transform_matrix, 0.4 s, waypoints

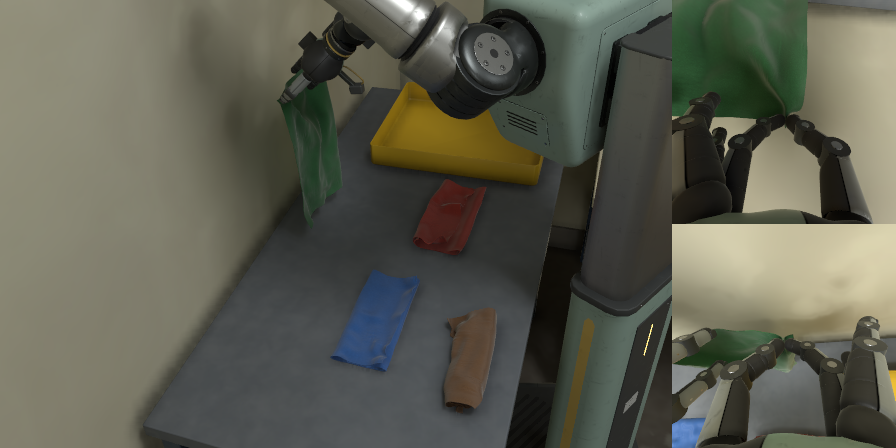R 591 115 363, 62 35 -70, 49 -87 0, 0, tips 0 -8 146, 23 87 142, 0 8 147, -23 78 145. L 511 258 361, 62 34 -71, -48 88 0, 0, tips 0 11 146, 23 -77 145, 0 -6 148, -23 -78 145. Base. Camera -532 969 998, 63 -48 -61, -65 -76 -7
right matrix: 0.615 0.485 0.621 0.591 0.339 -0.874 0.347 0.115 0.712 -0.003 -0.702 0.363; gripper: 0.000; thumb: 0.000 -0.008 0.146; index: 0.023 0.087 0.142; middle: 0.000 0.008 0.147; ring: -0.023 0.078 0.145
left matrix: -0.619 -0.482 0.620 0.511 -0.343 0.876 0.339 0.258 -0.707 -0.002 -0.707 0.361; gripper: 0.000; thumb: 0.000 0.011 0.146; index: 0.023 -0.077 0.145; middle: 0.000 -0.006 0.148; ring: -0.023 -0.078 0.145
base: 0.000 0.000 0.000

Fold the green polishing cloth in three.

right matrix: 0.603 0.485 0.633 0.613 0.334 -0.874 0.352 0.126 0.724 -0.001 -0.690 0.360; thumb: 0.000 0.010 0.136; index: 0.023 0.088 0.140; middle: 0.000 -0.019 0.132
left matrix: -0.603 -0.482 0.635 0.533 -0.336 0.876 0.345 0.269 -0.723 -0.005 -0.691 0.358; thumb: 0.000 -0.009 0.136; middle: 0.000 0.023 0.131
